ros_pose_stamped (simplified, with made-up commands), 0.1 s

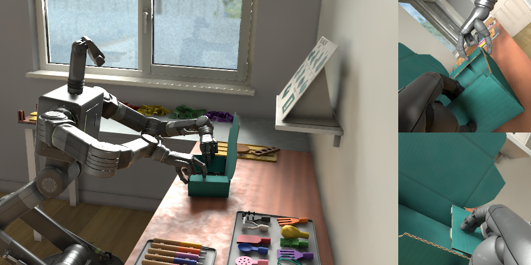R 555 -111 69, 46 8 -88, 89 -5 46, 62, tips 15 10 124, 23 84 126, 7 90 124, -10 40 65, -21 39 59. L 584 107 48, 21 -49 -85, -10 85 -52, 21, tips 15 -29 124, 23 -65 124, 6 -65 124, -10 -42 60, -22 -40 55. Base. Camera 729 -1595 731, -10 95 -30, 99 12 4
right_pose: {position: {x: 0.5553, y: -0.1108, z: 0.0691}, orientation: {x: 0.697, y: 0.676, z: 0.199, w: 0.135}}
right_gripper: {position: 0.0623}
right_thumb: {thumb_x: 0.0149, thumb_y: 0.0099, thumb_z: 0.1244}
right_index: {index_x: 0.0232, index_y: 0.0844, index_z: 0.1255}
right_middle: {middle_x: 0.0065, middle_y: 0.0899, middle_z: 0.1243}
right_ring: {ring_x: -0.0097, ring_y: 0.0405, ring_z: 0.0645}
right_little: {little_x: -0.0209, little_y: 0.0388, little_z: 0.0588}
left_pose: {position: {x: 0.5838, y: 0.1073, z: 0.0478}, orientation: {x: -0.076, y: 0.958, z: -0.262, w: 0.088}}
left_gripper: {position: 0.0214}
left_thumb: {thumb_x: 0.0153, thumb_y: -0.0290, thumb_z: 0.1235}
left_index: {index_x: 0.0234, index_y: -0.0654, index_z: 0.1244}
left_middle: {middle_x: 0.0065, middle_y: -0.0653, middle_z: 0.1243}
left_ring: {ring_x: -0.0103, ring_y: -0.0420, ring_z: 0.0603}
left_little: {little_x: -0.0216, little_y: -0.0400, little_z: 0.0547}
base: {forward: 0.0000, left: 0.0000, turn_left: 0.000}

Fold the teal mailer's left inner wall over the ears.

right_pose: {position: {x: 0.5560, y: -0.1115, z: 0.0626}, orientation: {x: 0.699, y: 0.677, z: 0.193, w: 0.127}}
right_gripper: {position: 0.0600}
right_thumb: {thumb_x: 0.0147, thumb_y: 0.0107, thumb_z: 0.1244}
right_index: {index_x: 0.0232, index_y: 0.0846, index_z: 0.1255}
right_middle: {middle_x: 0.0059, middle_y: 0.0861, middle_z: 0.1250}
right_ring: {ring_x: -0.0098, ring_y: 0.0405, ring_z: 0.0645}
right_little: {little_x: -0.0206, little_y: 0.0388, little_z: 0.0589}
left_pose: {position: {x: 0.5838, y: 0.1068, z: 0.0400}, orientation: {x: -0.077, y: 0.959, z: -0.261, w: 0.081}}
left_gripper: {position: 0.0060}
left_thumb: {thumb_x: 0.0163, thumb_y: -0.0420, thumb_z: 0.1205}
left_index: {index_x: 0.0233, index_y: -0.0609, index_z: 0.1233}
left_middle: {middle_x: 0.0055, middle_y: -0.0593, middle_z: 0.1223}
left_ring: {ring_x: -0.0103, ring_y: -0.0414, ring_z: 0.0592}
left_little: {little_x: -0.0215, little_y: -0.0408, little_z: 0.0529}
base: {forward: 0.0000, left: 0.0001, turn_left: 0.000}
